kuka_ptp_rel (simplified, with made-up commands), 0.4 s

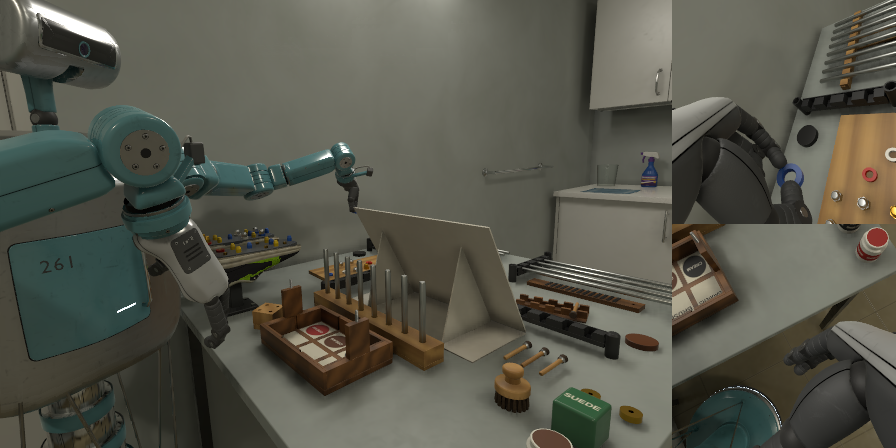R joints 90 22 -71 93 -82 93 -107, 412 -5 235, -72 23 -66, 69 19 -69, 96, tips 15 -12 123, 21 106 124, 4 106 125. L joints -47 71 78 68 37 -91 66, 171 839 209, 0 0 -100, 40 -92 0, 8, tips 18 -30 107, 18 -62 108, 6 -45 63. Torso joints 288. Base. Camera 836 -289 416, -54 82 -18, 84 54 -4

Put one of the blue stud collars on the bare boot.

R: PTP_REL {A1 0.06, A2 -0.13, A3 -0.03, A4 0.09, A5 -0.03, A6 0.01, A7 0.22}
L: PTP_REL {A1 0.02, A2 0.03, A3 -0.06, A4 -0.35, A5 0.08, A6 0.26, A7 -0.15}
L: GRIP(0.0)
SET_base({forward 62.8, left -100.3, turn_left 4.39})
